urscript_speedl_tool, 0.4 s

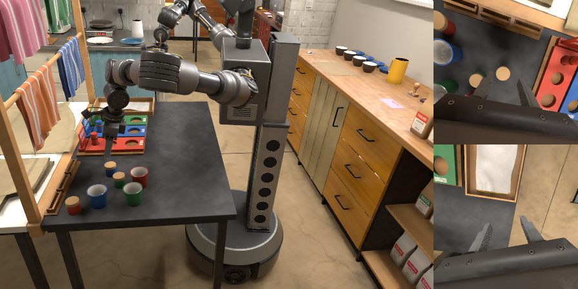R -265 554 1557, -10 99 -1, -49 -4 87, 61. L -350 612 930, -23 97 -4, -17 0 98, 52. Base. Camera 722, 3 52 85, 100 -5 0

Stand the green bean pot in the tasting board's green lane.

speedl(in_tool([0.000, 0.000, 0.000, 0.00, 0.00, 0.00]), a=5) # right
rq_move(114) # right
speedl(in_tool([-0.074, -0.147, 0.011, -0.03, 0.03, 0.11]), a=5) # left
rq_move(126) # left
set_base([0.000, 0.000, 0.000])
